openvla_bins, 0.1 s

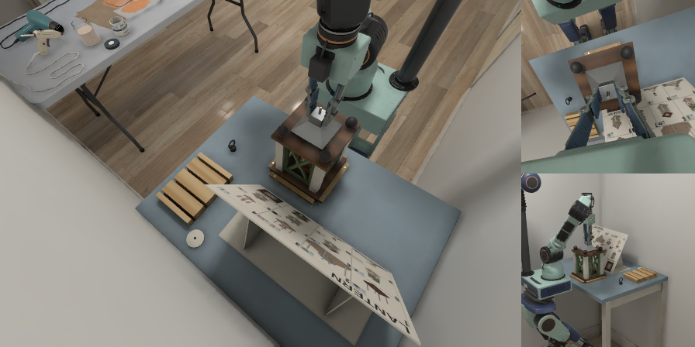R 134 -139 564, 6 46 88, 77 54 -34, 31. Base. Camera 698, -6 -46 -88

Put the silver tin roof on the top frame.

128 129 129 128 128 128 37 128 128 128
